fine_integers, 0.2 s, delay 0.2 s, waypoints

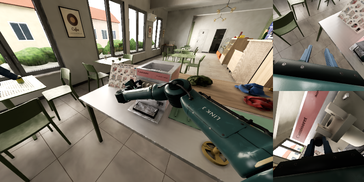R 704 -170 244, 72 -70 -1, -47 -47 -74, 26. L 511 380 412, 64 0 -77, 0 -100 0, 43. Base. Camera 119 -19 530, 85 -18 -50, -20 -98 0
70362,-16970,24412,-15209,15867,-21803,2606,51111,38023,41178,-29522,73,-10666,4294,0,0,0

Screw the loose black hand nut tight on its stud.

70354,-16922,24639,-17454,14935,-22829,3606,51053,38036,41276,-29518,74,-10683,4294,2,-38,2
